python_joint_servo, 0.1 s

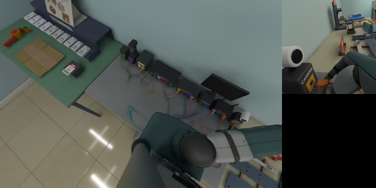R joints 51 74 117 -70 66, 411 -370 43, 78 -9 -62, -14 -99 -4, 2, tips 12 34 124, 16 59 126, 7 45 63. Torso joints 778. Base. Head 31 69. Camera -12 202 903, 31 19 -93, 52 -85 0
arm.servo_j([0.885, 1.289, 2.037, -1.216, 1.161])
arm.gripper.move(0.002)
arm.move_thumb(0.012, 0.034, 0.124)
arm.move_index(0.016, 0.059, 0.126)
arm.move_middle(0.007, 0.045, 0.063)
torso.move(0.778)
base.move(0.000, 0.000, 0.000)
head.move(0.547, 1.200)

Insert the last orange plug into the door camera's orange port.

arm.servo_j([0.880, 1.296, 2.027, -1.216, 1.194])
arm.gripper.move(0.000)
arm.move_thumb(0.015, 0.052, 0.119)
arm.move_index(0.019, 0.040, 0.119)
